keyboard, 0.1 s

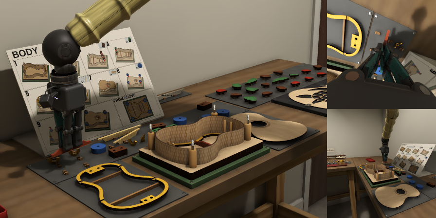R -247 483 1176, -1 100 1, -71 -1 70, 6. Base. Camera 1437, -1 33 94, 100 4 0

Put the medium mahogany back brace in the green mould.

> d19 r14 w4 e5 x6
